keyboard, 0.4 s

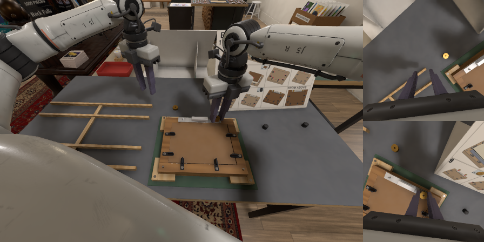R 130 365 323, 0 100 0, 96 0 29, 24. L -135 328 444, 0 100 -1, 85 0 -53, 40. Base. Camera 421, 0 77 64, 100 0 0

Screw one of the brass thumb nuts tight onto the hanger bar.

R> e50 x15
